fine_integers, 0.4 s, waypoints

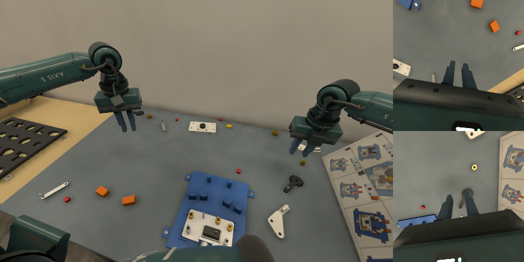R 544 -188 107, 8 0 -100, 0 -100 0, 28. L 430 348 169, -1 0 -100, -48 88 0, 18. Base. Head 17 40. Camera 110 25 491, 73 22 -64, 29 -96 0
54442,-18833,10685,-31358,-21,-1182,2775,42988,34794,16947,7741,-30344,18,1760,0,0,0,2962,7009

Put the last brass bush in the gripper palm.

59439,-24315,6663,-31449,-6,34,2775,43002,34796,16937,7738,-30339,16,1760,-5,26,-1,2935,7009
